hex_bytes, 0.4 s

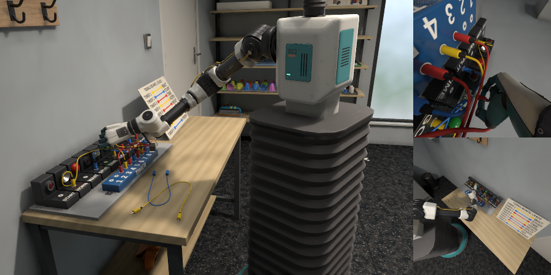R -432 463 1238, -78 42 46, -52 -3 -86, 1, tips 18 35 106, 20 57 108, 7 45 63, -10 43 56, -22 42 50. Base. Camera 1307, -1 34 94, 100 3 0

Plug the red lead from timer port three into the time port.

9D78038B47E87FC830FFF800800800800800800800800800800800800800800800800800800
